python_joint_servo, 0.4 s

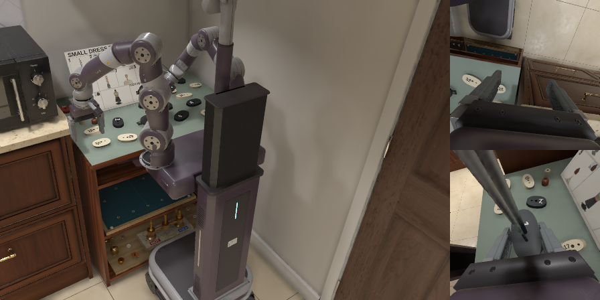R joints -1 28 20 94 -117 -58 -132, 474 -9 907, 1 76 -65, 100 -2 -2, 57. L joints 45 0 -4 131 0 53 -45, 247 374 981, 0 0 -100, 0 100 0, 94. Torso joints 598. Base. Camera -1082 803 1884, 63 -52 -58, -59 -80 7
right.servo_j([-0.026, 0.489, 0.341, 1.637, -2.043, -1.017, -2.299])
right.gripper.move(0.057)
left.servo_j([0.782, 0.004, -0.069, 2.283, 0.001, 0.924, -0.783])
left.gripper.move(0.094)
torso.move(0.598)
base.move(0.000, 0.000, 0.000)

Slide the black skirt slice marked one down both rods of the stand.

right.servo_j([-0.026, 0.540, 0.385, 1.624, -1.999, -0.980, -2.383])
right.gripper.move(0.047)
left.servo_j([0.784, 0.003, -0.069, 2.284, 0.001, 0.924, -0.784])
